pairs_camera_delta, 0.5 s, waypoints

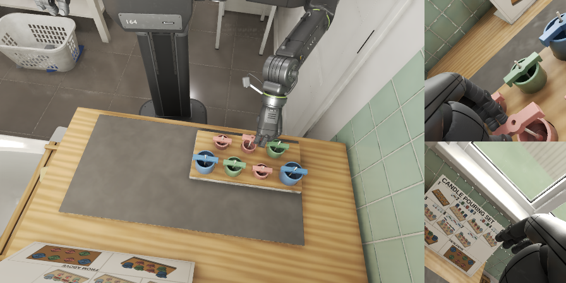R -186 -211 339, -11 57 82, -18 79 -58, 81, tips 13 -10 103, 18 89 104, 3 90 105, -11 90 102, -24 88 86. L 134 -9 711, -6 48 87, 12 -87 48, 9, tips 12 -27 104, 20 -49 105, 6 -50 105, -8 -35 48, -18 -35 44. Base. Camera 713, 6 -48 -87

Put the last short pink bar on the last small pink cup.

R: position x=+0 y=+0 z=+0 | L: position x=-2 y=+12 z=+24 rotation rx=+0.1 ry=-0.7 rz=-2.0 grip=-9 thumb thumb_x=+1 thumb_y=-7 thumb_z=-2 index index_x=+0 index_y=+4 index_z=-1 middle middle_x=+0 middle_y=+3 middle_z=-1 ring ring_x=+0 ring_y=+1 ring_z=+0 little little_x=+0 little_y=+0 little_z=+0 | base forward=+0 left=+0 turn_left=+0.0
